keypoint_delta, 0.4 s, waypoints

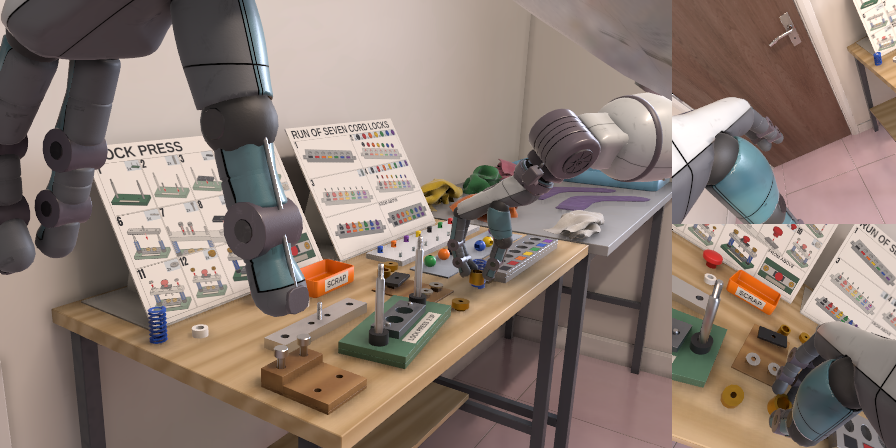R 252 327 1010, 0 100 0, -74 0 67, 18, tips 22 40 153, 34 78 154, 9 77 155. L -86 81 269, 0 100 0, 88 0 -47, 119, tips 22 14 152, 30 -130 154, 6 -130 154. Base. Camera 387, 0 24 97, 100 -2 0

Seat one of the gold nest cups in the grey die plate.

R457407460491500510512500491t501507498i499498500m500496499 L500500500 B500500500
